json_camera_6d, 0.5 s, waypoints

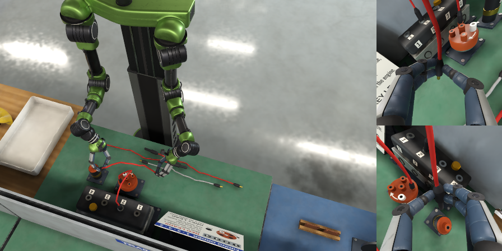R -450 215 1767, 9 97 20, -86 18 -48, 14, tips 0 -16 144, 12 15 146, -12 14 145. L -160 252 1843, -64 76 14, -38 -47 80, 8, tips 0 13 144, 12 -13 146, -12 -12 146. Base. Camera 1852, 0 -52 -85
{"right": {"position": [-0.450, 0.215, 1.767], "rotation": [0.506, 0.132, -0.852, -0.858, 0.179, -0.482], "gripper": 0.014, "thumb": [0.000, -0.016, 0.144], "index": [0.012, 0.015, 0.146], "middle": [-0.012, 0.014, 0.145]}, "left": {"position": [-0.160, 0.252, 1.843], "rotation": [-0.668, -0.455, -0.589, -0.383, -0.469, 0.796], "gripper": 0.008, "thumb": [0.000, 0.013, 0.144], "index": [0.012, -0.013, 0.146], "middle": [-0.012, -0.012, 0.146]}, "base": [0.000, 0.000, 0.000]}

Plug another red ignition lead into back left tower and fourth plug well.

{"right": {"position": [-0.503, 0.282, 1.692], "rotation": [0.227, -0.085, -0.970, -0.960, 0.147, -0.237], "gripper": 0.000, "thumb": [0.000, 0.007, 0.133], "index": [0.012, -0.009, 0.135], "middle": [-0.012, -0.005, 0.138]}, "left": {"position": [-0.278, 0.265, 1.802], "rotation": [-0.311, -0.510, -0.802, -0.517, -0.617, 0.593], "gripper": 0.000, "thumb": [0.000, -0.011, 0.132], "index": [0.012, 0.009, 0.135], "middle": [-0.012, 0.009, 0.135]}, "base": [0.000, 0.000, 0.000]}
